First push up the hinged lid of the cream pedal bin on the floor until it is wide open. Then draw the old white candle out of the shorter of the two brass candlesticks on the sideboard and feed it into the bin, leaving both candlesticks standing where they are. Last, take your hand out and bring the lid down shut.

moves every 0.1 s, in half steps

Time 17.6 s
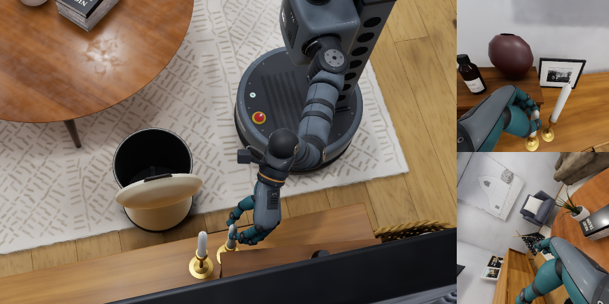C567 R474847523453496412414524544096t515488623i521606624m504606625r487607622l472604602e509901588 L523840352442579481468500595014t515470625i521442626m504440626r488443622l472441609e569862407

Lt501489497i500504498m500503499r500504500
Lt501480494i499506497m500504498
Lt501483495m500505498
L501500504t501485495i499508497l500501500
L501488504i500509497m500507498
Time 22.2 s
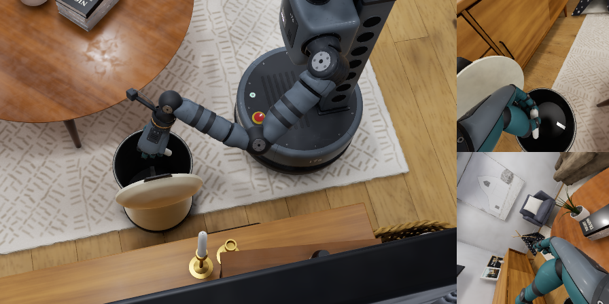C567 R474847523453496412414524544096t515488623i521606624m504606625r487607622l472604602e509901588 L464938444491594534537471588010t516466624i521441626m504440626r488446622l473444609e542905433

L500540500507502489500
L502518499
hold
hold
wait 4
L500500497
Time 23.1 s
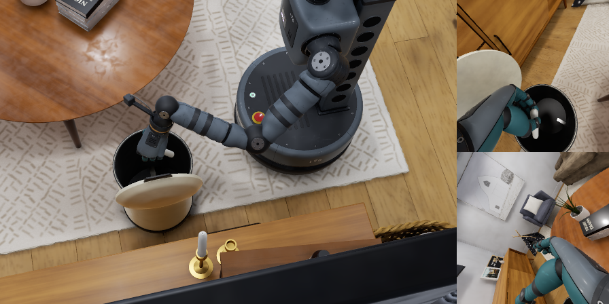C567 R474847523453496412414524544096t515488623i521606624m504606625r487607622l472604602e509901588 L464941444494593536536468588010t516466624i521441626m504440626r488446622l473444609e541905434

hold
L500500497
L502500499
hold
hold
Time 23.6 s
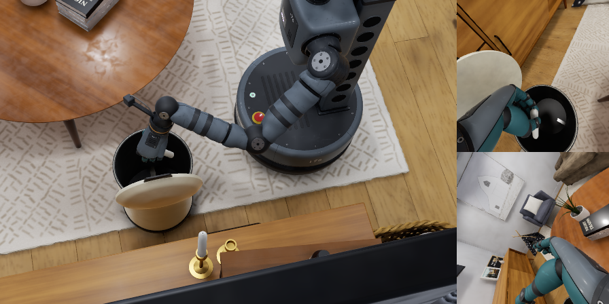C567 R474847523453496412414524544096t515488623i521606624m504606625r487607622l472604602e509901588 L464941443494593536536468588010t516466624i521441626m504440626r488446622l473444609e541905434

R503512500e493500498 L501510502e495498497
R503526500e493514498 L500524500e495514497
R500540500e493528495 L502538499e496530498
R500550500e498538497 L501548502e498538501
R501552502e499540498 L501552502e497538502
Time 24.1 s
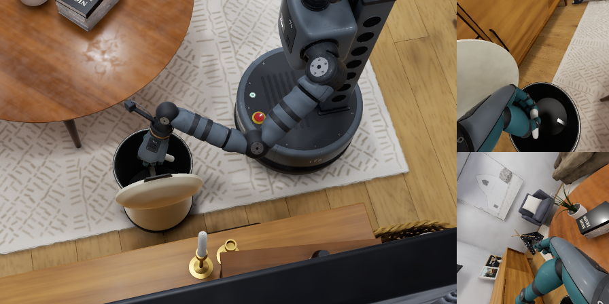C567 R474857523453496412414524544096t515488623i521606624m504606625r487607622l472604602e510909588 L464951444494593536536468588010t516466624i521441626m504440626r488446622l473444609e541912433

R501544502e495534497 L500544500e496536501
R501542502e492532496 L502542499e496536501
R500544500e493532495 L501542502m500510495e496536501
R500542500e492530496 L501540502e496534501
R501540502e492528496 L500538500e494532499
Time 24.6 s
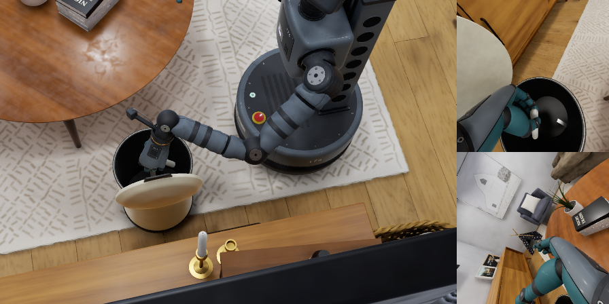C567 R474868523453496412414524544096t515488623i521606624m504606625r487607622l472604602e511921588 L464962444494593536536468588010t516466624i521441626m504440625r488446622l473444609e542924434

R503540500e492528496 L502538499e494532499
R503536500e489524493 L502534499e494532499
R501526502e483514491 L500524500e493526498
L500510500t500482494
hold
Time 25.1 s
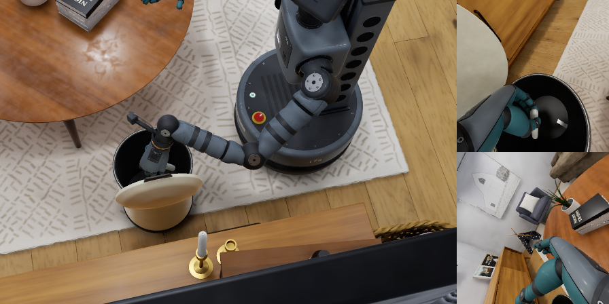C567 R474874523453496412414524544096t515488623i521606624m504606625r487607622l472604602e509929588 L464968443494593536536468588010t516466624i521441626m504440625r488446622l473444609e541932433

hold
hold
hold
L501528502
L501556502
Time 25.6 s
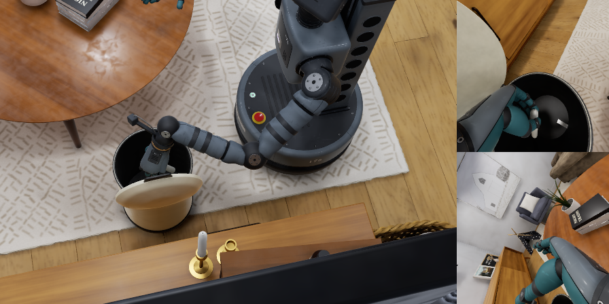C567 R474874523453496412414524544096t515488623i521606624m504606625r487607622l472604602e509928588 L464972444494593536536468588011t515466624i521442625m504440625r488446622l473444609e542933434

L500578503
L501592502
L501598502
L498598501
L500598503
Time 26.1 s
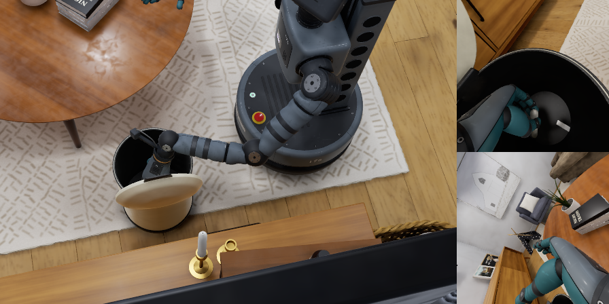C567 R474874523453496412414524544096t515488623i521606624m504606625r487607622l472604602e509928588 L464998444495593536536468588011t515466624i521442625m504440625r488446622l473444609e544940439

L501598502
L500592500
L498580501
L498558501
L497538500
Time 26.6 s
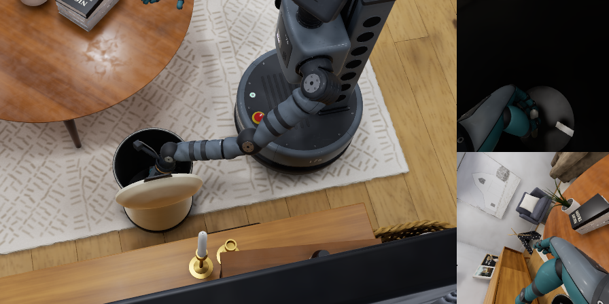C567 R474874523453496412414524544096t515488623i521606624m504606625r487607622l472604602e509928588 L465999444494593536536468588011t515467624i521442625m504440625r488446622l473444609e540943449

L499520498
hold
hold
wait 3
L497504500
hold
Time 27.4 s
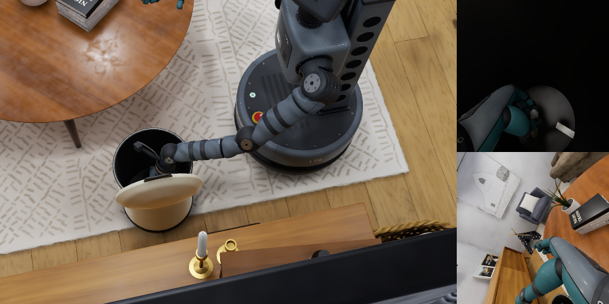C567 R474874523453496412414524544096t515488623i521606624m504606625r487607622l472604602e509928588 L465999444494593536536468588011t515467624i521442625m504440625r488446622l473444609e539943451

hold
hold
Lt500490497i500506498m500505498
Lt499500500i500501500m500501500
Lt500501500i500499500m500499500r500499500l500499500
L497502500t500501500i500498500m500498500r500498500l500498500
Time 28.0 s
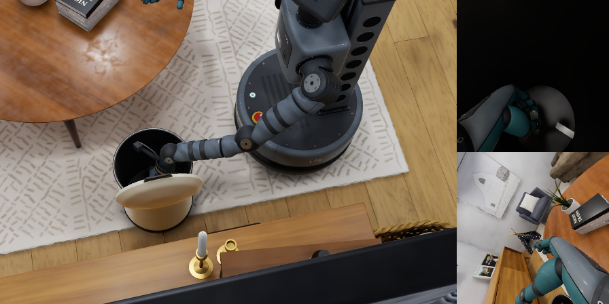C567 R474874523453496412414524544096t515488623i521606624m504606625r487607622l472604602e509928588 L464999444494593536536468588014t515469625i521441626m504440626r488446622l473444609e539943451

Lt500501500i500497500m500498500r500497500l500497500
Lt500502500i500497500m500497500r500496500l500496500
Lt500507500i500492500m500492500r500491499l501491500
Lt500512500i500487500m500487500r500487500l500483500
hold
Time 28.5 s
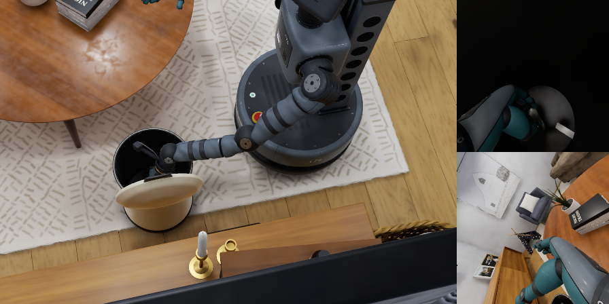C567 R474874523453496412414524544096t515488623i521606624m504606625r487607622l472604602e509928588 L464999444494593536536468588030t515476625i521431626m503430626r488436621l473433610e539943451

Li500493500r500488500l500490500
Ll500495500
Lr500495500
hold
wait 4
L500500500
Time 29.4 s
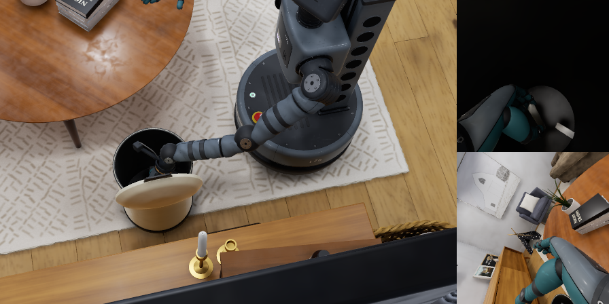C567 R474874523453496412414524544096t515488623i521606624m504606625r487607622l472604602e509928588 L464999444494593536536468588042t515482625i521424626m503424626r488424622l473422610e539943451

L498484501
L499458498
L499430498e520492451
L499408498
L500396500
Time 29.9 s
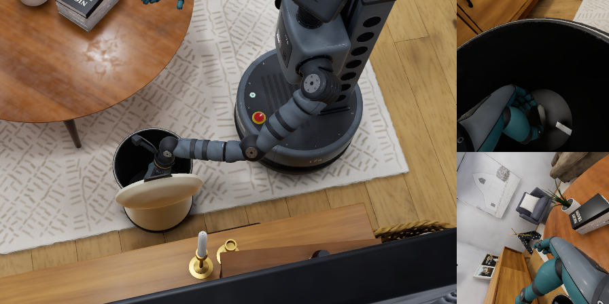C567 R474874523453496412414524544096t515488623i521606624m504606625r487607622l472604602e509929588 L464999444494593536536469588042t515482625i521424626m504424626r488424622l473422610e543942442

L500392500
L500392500501500502500
L500392500500500503500
L500392500497500510500
L500390500493500521500e503470469
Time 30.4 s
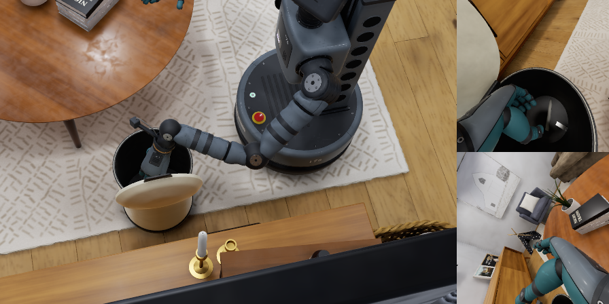C567 R474874523453496412414524544096t515488623i521606624m504606625r487607622l472604602e509929588 L464975444490593534537471588042t515482625i521424626m504424626r488424622l473422610e544936434

L504392499492498525500e508472468
L506394498492498525500e503474475
L505394496492498525500e499474480
R500502500 L505394493492498525500e493468482
L507396489493498523500e493464482
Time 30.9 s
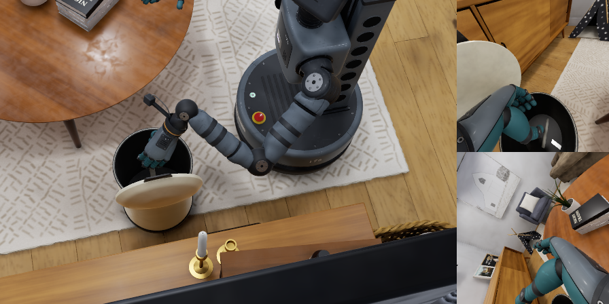C567 R474874523453496412414524544096t515488623i521606624m504606625r487607622l472604602e509929588 L464944443466591526540489591042t515482625i521424626m504424626r488424622l473422610e545930427

L508396484495496522500
L510398477493496521500
L512400473493496521500
L513402464495496519500
L515406458497496518500
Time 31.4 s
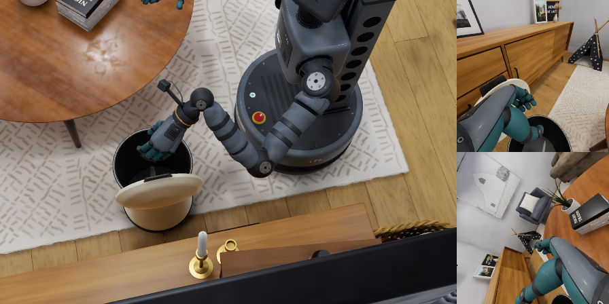C567 R474874523453496412414524544096t515488623i521606624m504606625r487607622l472604602e509929588 L466915436448583519537502593042t515482625i521424626m504424626r488424622l473422610e545921423

L517410448497494518500e505454478
L520418438497492515500e511454476
L522432428497492512500
L523446417497490512500
L523476420499488508500
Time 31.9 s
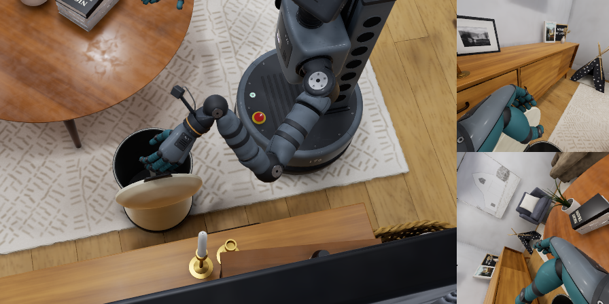C567 R474874523453496412414524544096t515488623i521606624m504606625r487607622l472604602e509929588 L471894417436575513530509595042t515482625i521424626m504424626r488424622l473422610e550912416

L520508433501488504500
L515538458501492502500
L506558482
L503562498
L501560502
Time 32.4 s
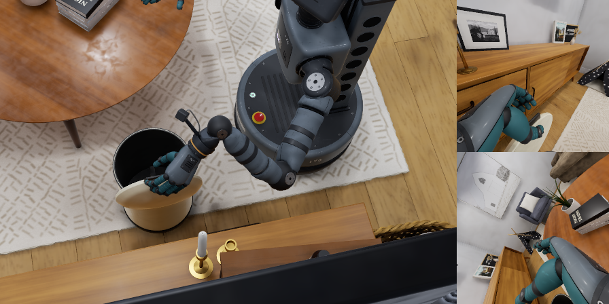C567 R474874523453496412414524544096t515488623i521606624m504606625r487607622l472604602e509929588 L473903406434574510524509597042t515482625i521424626m504424626r488424622l473422610e559918413

L501544502
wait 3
L501502502
hold
hold
L502502503
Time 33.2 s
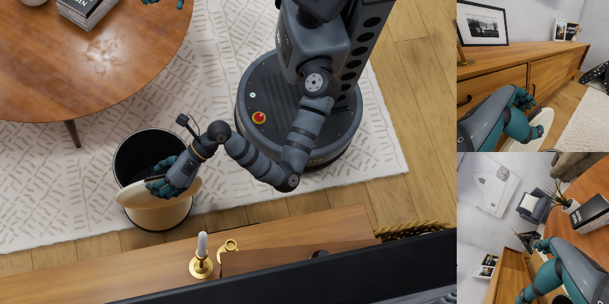C567 R474874523453496412414524544096t515488623i521606624m504606625r487607622l472604602e509929588 L473909406434574509524509597042t515482625i521424626m504424626r488424622l473422610e562921413

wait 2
L503500500
hold
L501502504
L496504527493504501500e487492503
L490506554486508498500t500502500i500499500m500499500r500499500l500498500e478496507
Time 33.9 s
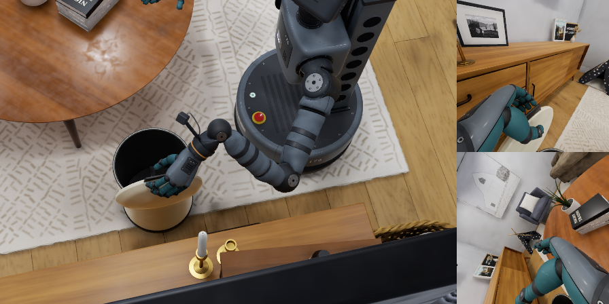C567 R474874523453496412414524544096t515488623i521606624m504606625r487607622l472604602e509929588 L473909409434574509525511596042t515482625i521424626m504424626r488424622l473422610e562921413

L483506572482512499500t500503500i500497500m500497500r500497500l500497500e470502514
L478512582479516499500t500502500i500499500m500499500r500499500l500499500
L477518583477518500500t500503500i500497500m501497500r500497500l500497500
L475524581477518500500r500498500l500498500
L475530581476518499500t500504500i500496500m500496500r500496500l500497500
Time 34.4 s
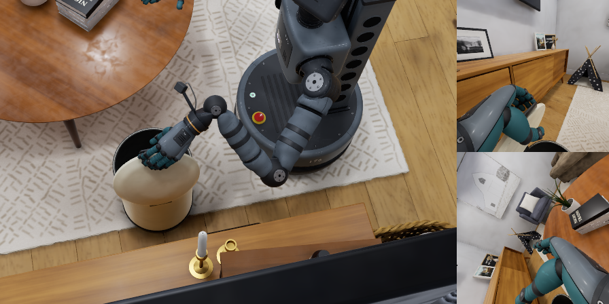C567 R474874523453496412414524544096t515488623i521606624m504606625r487607622l472604602e509929588 L467913430435576503539530587050t515485625i521420626m504421626r488420622l473418610e554924418

L475536584474518500500t500502500m500498500r500498500
L475546587474520500500t500505500i500495500m500495500r500495500l500496500e468512528
L476556586473520498500t500502500i500499500m500498500r500498500l500498500e474514526
L476564578473520498500t500506500i500495500m500494500r500494500l501496500
L477572574473522498500t501503500i500498500m500497500r500497500l500497500
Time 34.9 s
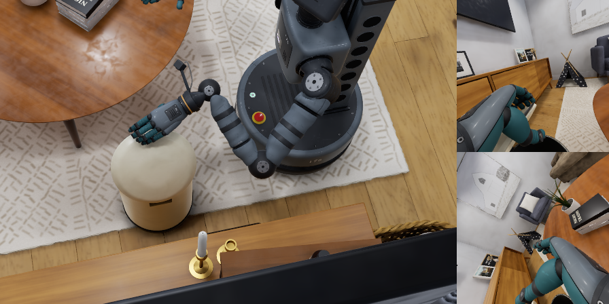C567 R474874523453496412414524544096t515488623i521606624m504606625r487607622l472604602e509928588 L460926453436576495554550568060t514490625i521415626m504416626r487415622l473413610e547930426

L481578569472522500500t501506500i500495500m500495500r500495500l500497499
L482582563473520501500l500497499
L484588557473520498500t500506500i500494500m500494500r500494500l500494498e495520522
L486592547473522498500i500497500m500496500r500496500e498516517
L490588536474520500500t499505499i500496499m500496499r500496500l499495498e503516513
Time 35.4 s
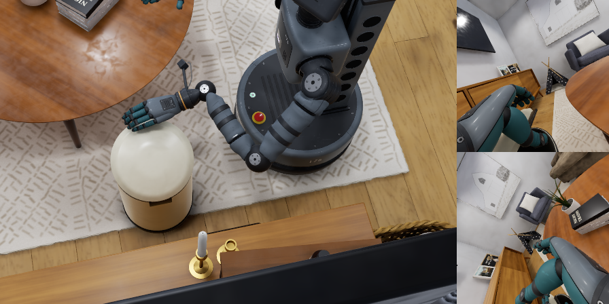C567 R474874523453496412414524544096t515488623i521606624m504606625r487607622l472604602e509928588 L455949470434574487565564540076t516499625i521408626m504408626r487407622l473407608e546937433

L494584528476518499500t499504499e503514513
L497570518480516501500e503510507
L500558510484512500500m500499500
L501546504490508500500l500498499
L500538500
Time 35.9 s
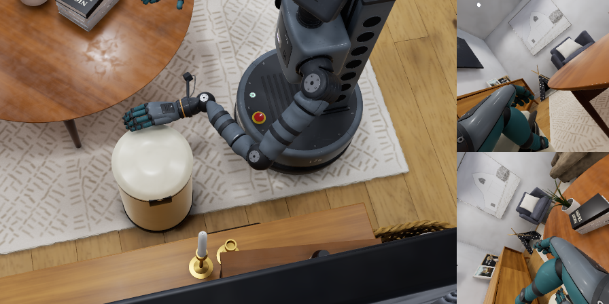C567 R474874523453496412414524544096t515488623i521606624m504606625r487607622l472604602e509928588 L454967475432572483569570519082t515503624i521405625m504406625r487406622l472406607e548942437

L500534497t500499500
L502530496499500498500t499498501
L500518497
L500506500500502500500t499498501
Lt500498500
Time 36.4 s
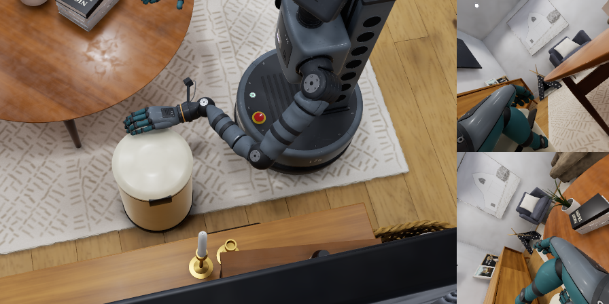C567 R474874523453496412414524544096t515488623i521606624m504606625r487607622l472604602e509928588 L454973474433572483570570518082t514502624i521405625m504406625r487406622l473406608e549944438

hold
Lt500498500
hold
Lt500499500
L499500498
Lt501499500
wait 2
L525500506t500504500i500496500m500495500r500495500l499494498
L550494511t500511499i500493501m500490500r500491500l500493497e517500483
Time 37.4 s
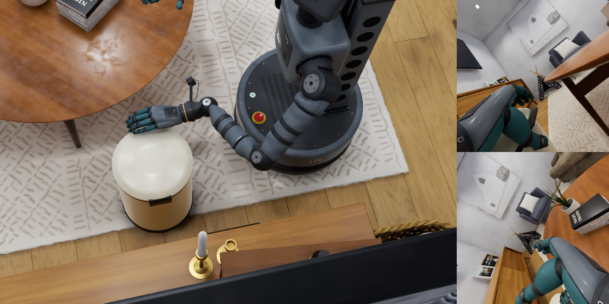C567 R474874523453496412414524544096t515488623i521606624m504606625r487607622l472604602e509929588 L458973475432572483570570518085t515503624i521403625m504403625r487403622l472403606e550944437

L551476513500498500500t500512498i500493500m500489500r500489500l500492496e514494479
L542452510t500507499i500494499l500494497e507488479
L529426508e495478478
L519410505e487470480
L514408504e480468485
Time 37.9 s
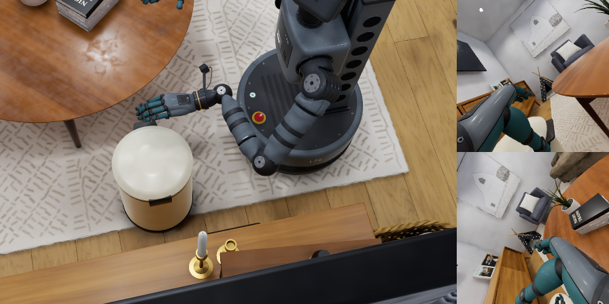C567 R474874523453496412414524544096t515488623i521606624m504606625r487607622l472604602e509929588 L467954477433572483569570518096t515512623i521395624m504394625r487393622l472396602e551941432

L511414504e478470489
L508436501e479476493
L506460501
L503480500
hold
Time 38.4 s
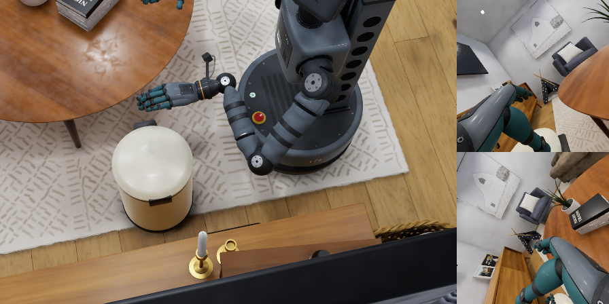C567 R474874523453496412414524544096t515488623i521606624m504606625r487607622l472604602e509929588 L468941478433572482570569518096t515512623i521395624m504393625r487393622l472396602e548936430

hold
hold
hold
hold
hold
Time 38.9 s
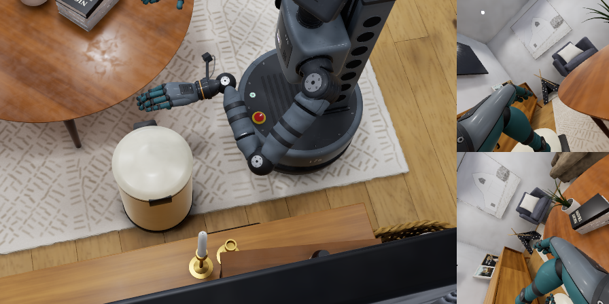C567 R474874523453496412414524544096t515488623i521606624m504606625r487607622l472604602e509929588 L468941478433572482569570518096t515512623i521395624m504393625r487393622l472396602e548936430

hold
hold
hold
hold
hold
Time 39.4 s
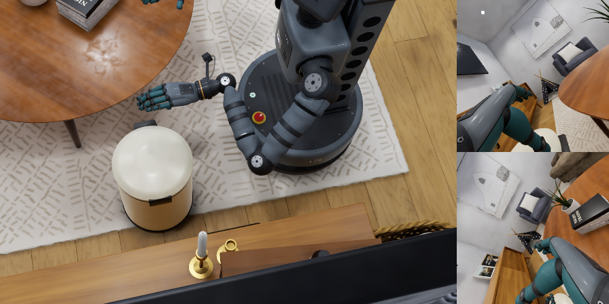C567 R474874523453496412414524544096t515488623i521606624m504606625r487607622l472604602e509929588 L468941478433572482569570518096t515512623i521395624m504393625r487393622l472396602e548936430

done
